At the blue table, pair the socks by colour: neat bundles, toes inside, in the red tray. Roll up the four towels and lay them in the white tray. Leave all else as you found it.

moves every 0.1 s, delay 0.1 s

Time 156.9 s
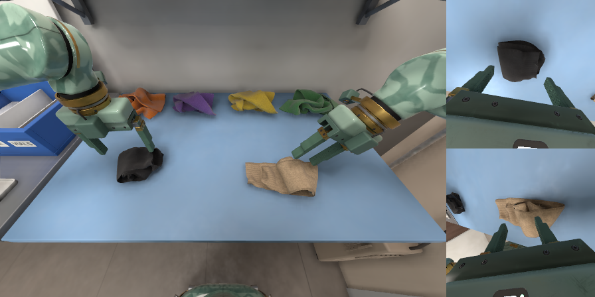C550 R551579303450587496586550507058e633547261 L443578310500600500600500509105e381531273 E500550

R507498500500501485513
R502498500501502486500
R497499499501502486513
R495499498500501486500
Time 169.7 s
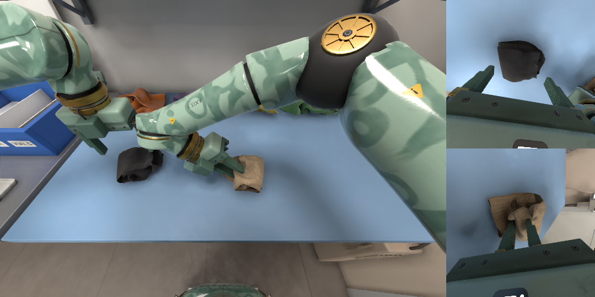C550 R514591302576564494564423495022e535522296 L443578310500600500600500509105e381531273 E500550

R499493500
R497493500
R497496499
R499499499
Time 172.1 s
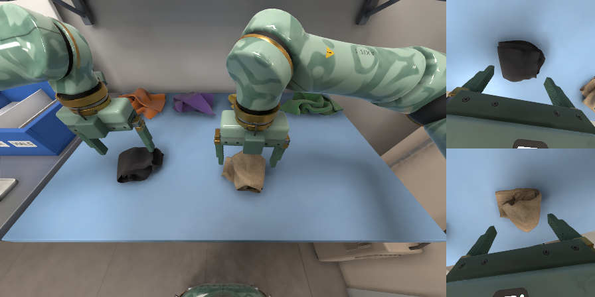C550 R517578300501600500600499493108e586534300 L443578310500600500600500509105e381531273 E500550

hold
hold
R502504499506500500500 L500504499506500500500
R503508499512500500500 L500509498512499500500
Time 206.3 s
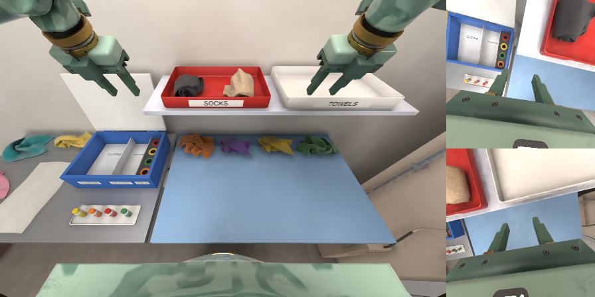C550 R567558343500594534600500500050e621509275 L438558342500594534600500500050e384524280 E500550

B486472500
B484467500
B482463500
B481460499
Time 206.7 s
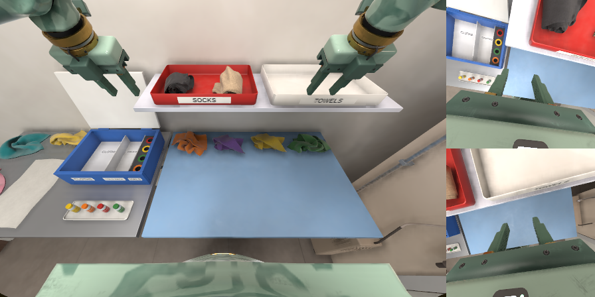C550 R567558343500594534600500500050e620509275 L437558343500594534600500500050e383524280 E500550

B480458499
B480458500
B481459500
B482462500
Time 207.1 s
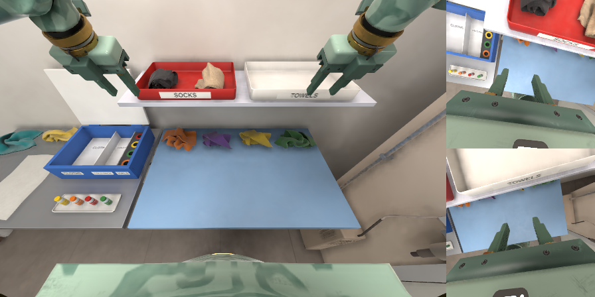C550 R567558343500594534600500500050e620509275 L437558343500594534600500500050e383524280 E500550

B484467500
R499500500 L499500500 B487472499
B490479499
B494486500
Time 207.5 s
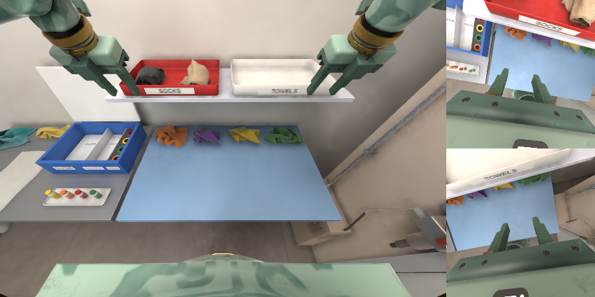C550 R567558343500594534600500500050e620509275 L437558343500594534600500500050e382524280 E500550

B497493500
hold
hold
hold
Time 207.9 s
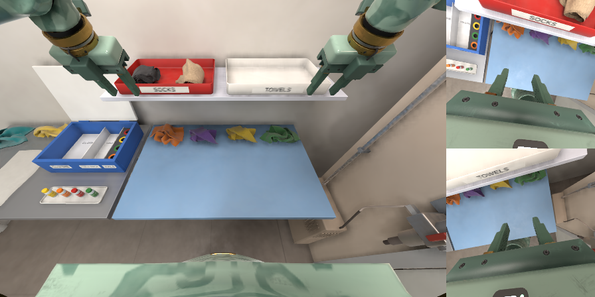C550 R567558343500594534600500500050e620509275 L437558342500594534600500500050e383524280 E500550

hold
hold
R500502500 L500502500
R499505500e501508502 L499506500e500505501
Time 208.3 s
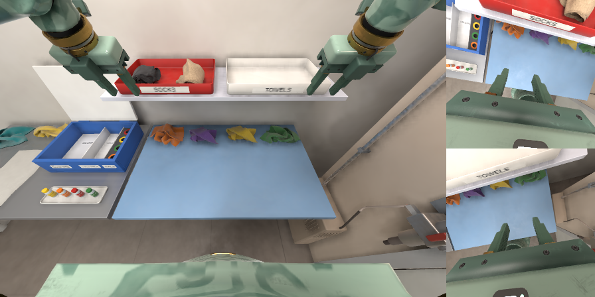C550 R567558343500594534600500500050e620509275 L437558343500594534600500500050e383524280 E500550

R500510500e502515503 L500510500e499510501
R500514500e502519503 L500514500e499514501
R500518500e502521503 L500517500e499517502
R500522500e502524503 L500521500e499520502
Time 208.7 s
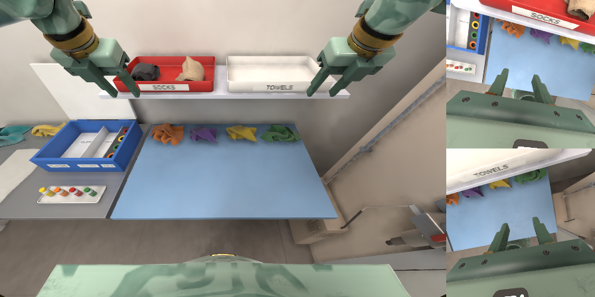C550 R567558342500594534600500500050e621511275 L438559342500594534600500500050e383524280 E500550

R500524500e503526504 L500524500e498522502
R500523500e503526504 L500524500e498522502
R500522500e502525504 L500522500e498522503
R500523499e502525504 L500522499e498522503
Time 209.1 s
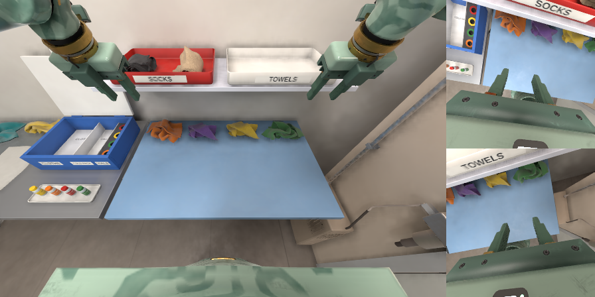C550 R567560340500594534600500500050e622513274 L438560340500594534600500500050e382525278 E500550

R500522499499500500500e502524504 L500522500499500500500e498522503
R500521500e502524504 L500521500e499522504
R500522500e502525504 L500522500e498523504
R500524500e503527504 L500524500e497524503
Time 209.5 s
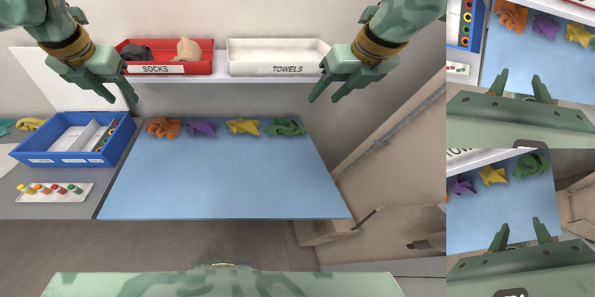C550 R567560337500594533600500500050e623514273 L438560337500594534600500500050e381524277 E500550

R500524500e503528505 L500524500e497524503
R500523500e503527505 L500523499e497524504
R500521500e503525505 L500521499e498522504
R500518499e502522504 L500518500e498519503
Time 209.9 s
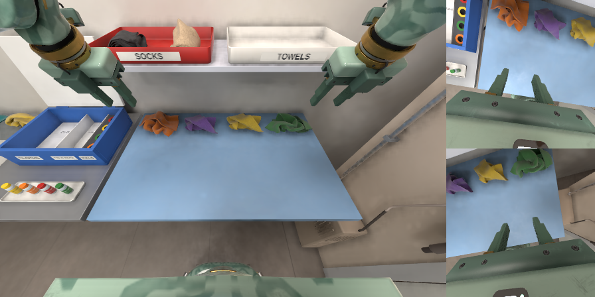C550 R567560333500594533600500500050e624515271 L438560333500594534600500500050e380525274 E500550

R500520499e502523504 L500520500e498520504
R500522500e503526505 L500523499e498524504
R500523501e503527506 L500523500e497524505
R500521500e503524505 L500521500e498521504
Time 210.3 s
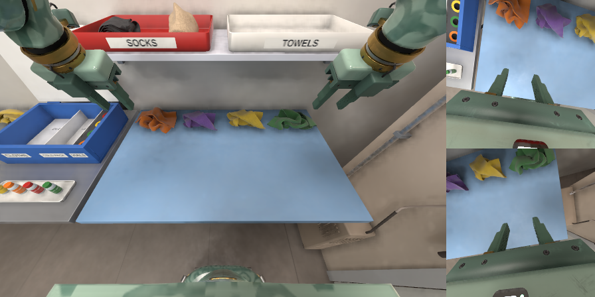C550 R567560330500594533600500500050e625516269 L438560329500594534600500500050e379524272 E500550

R500519498e503523505 L500519499e498520504
R500517499e502520504 L500517499e498518504
R500518500e502521505 L500518500e498519504
R500519500e502522505 L499519500e498520504
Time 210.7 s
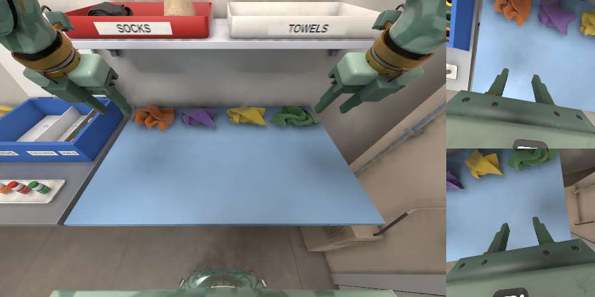C550 R567560326500594533600500500050e627518268 L438560326500594534600500500050e378525270 E500550

R500521500e503525506 L499520499e498521504
R500519499e503524505 L500519499e498520504
R500520499e503525505 L501520499e498521505
R500521499e503527506 L500522499e498523506
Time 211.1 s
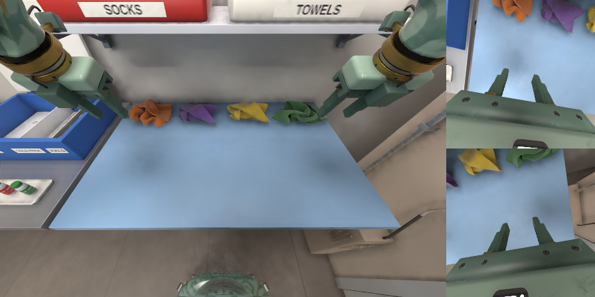C550 R567559321500594533600500500050e628519265 L437559321500594534600500500050e377525267 E500550

R500523499e503528507 L500523499e497524506
R500520499e503526506 L500520499e498522505
R500518499e503525507 L500518499e498521505
R500516499e502523506 L500516499e498519504
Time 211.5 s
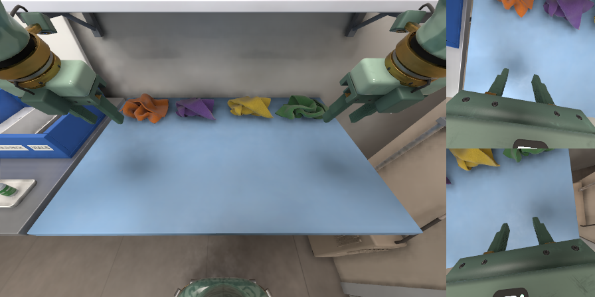C550 R567559316500594533600500500050e629520263 L438559316500594534600500500050e376524264 E500550

R500513499e502521506 L500513499e499517505
R500509498500500500500e501517505 L500509499e499513504
R500504499e501510503 L500504499501500500500e499506501
R500500498e501504501 L500500498e499501499
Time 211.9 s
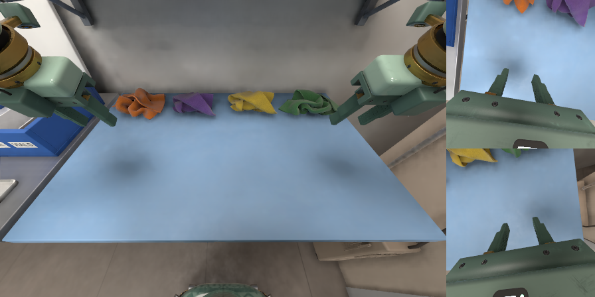C550 R567556311500594533600500500050e630520260 L438556311500594534600500500050e375523261 E500550

hold
R500501499500500500500
hold
hold
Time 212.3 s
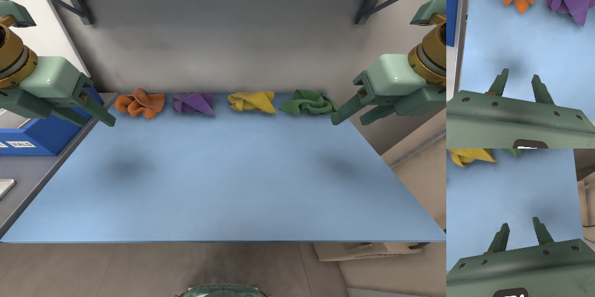C550 R567556311500594534600500500050e630521261 L438556311500594535600500500050e375523261 E500550

R483507505501499500500
R467515511503498499500
R459519513503497498500
R459518512503496499500
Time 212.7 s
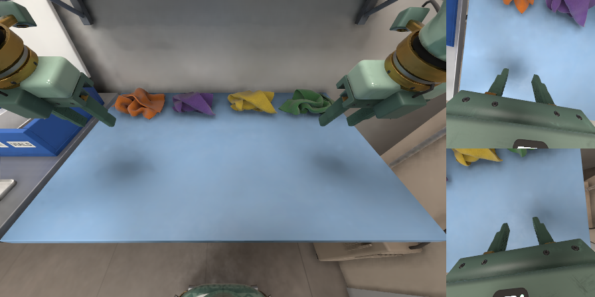C550 R561559313500594535600499501050e626520267 L438556311500594535600500500050e375523261 E500550

R460517512504496499500
R460517512504497499500
R459517513504497499500
R459518513504497500500
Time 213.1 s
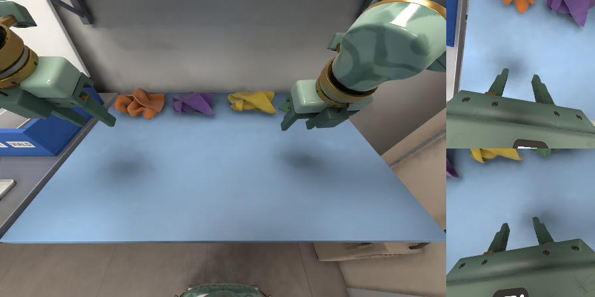C550 R544566318501592540600497506050e614519281 L438556311500594535600500500050e375523261 E500550

R459518512504497500500
R459517512504496499500
R459517512504496499500
R460516514503497499500
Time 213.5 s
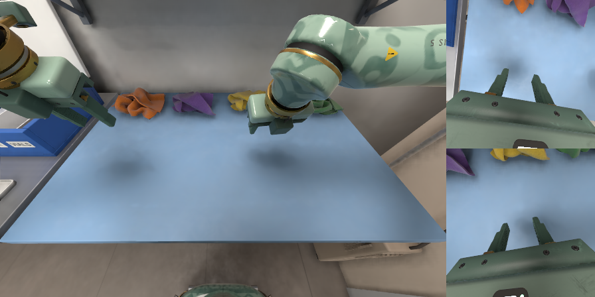C550 R527574324500590544599495510050e598521292 L438556311500594535600500500050e375523261 E500550

R466512522503498500500
R471508531502498500500
R473505536
R473504537502499500500
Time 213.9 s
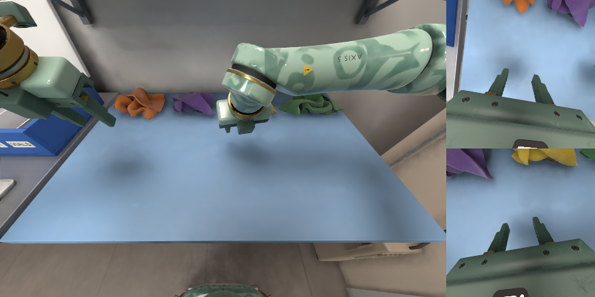C550 R513579333500588547599493513050e584523299 L438556311500594535600500500050e375523261 E500550

R474504536502499500500
R474505536502499500500e469513507
R474505537502499500500
R474505537
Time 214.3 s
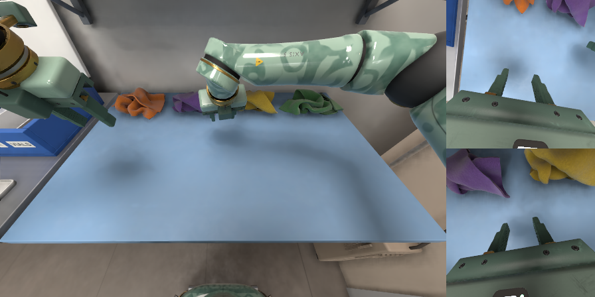C550 R503581346500588548599492514050e570527302 L438556311500594535600500500050e375523261 E500550

R474504536502499500500
R476504533502498500500
R485502521
hold
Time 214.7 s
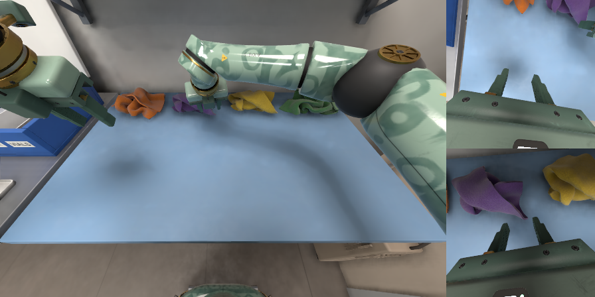C550 R490584363500587549598492515050e554532303 L438556310500594535600500500050e375523261 E500550

R500498501
R501499501501500500500
hold
R501500500500499500500
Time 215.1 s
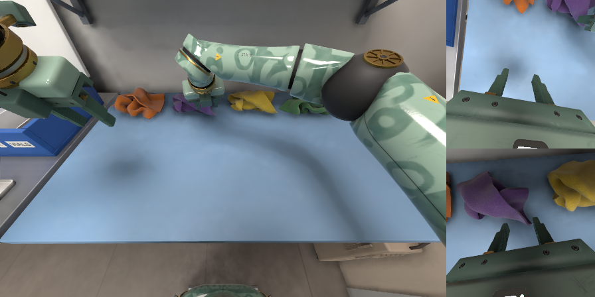C550 R489584365499587550598492516050e552532302 L438556310500594535600500500050e375523261 E500550

R503501498499494502500
R506504497498488504500 L500499499
R507506496497485505500
R507506496497485505500
